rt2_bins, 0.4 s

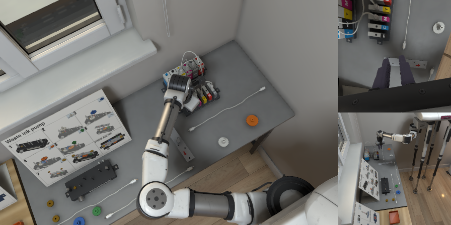R 707 39 212, 6 -12 -99, -94 -35 -1, 19. Base. Camera 309 246 1245, 37 -12 -92, -49 -87 -8

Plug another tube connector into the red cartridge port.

0 74 113 133 177 145 108 212 128 128 128
